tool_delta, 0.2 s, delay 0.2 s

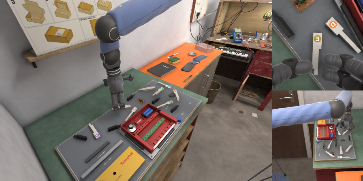R -106 470 510, 1 100 0, 17 -1 -99, 17, tips 0 -20 159, 15 19 160, -15 19 160. Camera 524, -3 60 80, 100 4 0

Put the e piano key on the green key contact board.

R500499506501500501501t500500500i500500500m500501500
